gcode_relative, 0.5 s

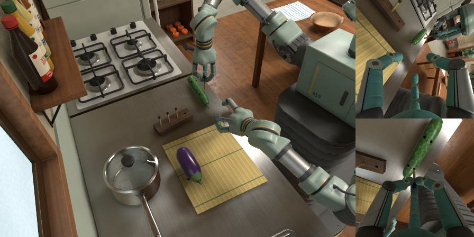R 370 -371 1029, 0 0 -100, -98 20 0, 4, tips 0 -11 147, 9 4 147, -9 4 147. L 426 -166 1023, -18 -87 -47, -10 -46 88, 58, tips 0 37 147, 32 -19 147, -32 -18 147. Base. Camera 898 358 1770, -32 -60 -73, -83 55 -9

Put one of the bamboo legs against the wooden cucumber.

T1 G91 G1 X1.3 Y-1.8 Z-14.3 A0.0 B0.0 C0.0 S0.0
T2 G91 G1 X0.0 Y0.0 Z0.0 A0.0 B0.0 C0.0 S57.8
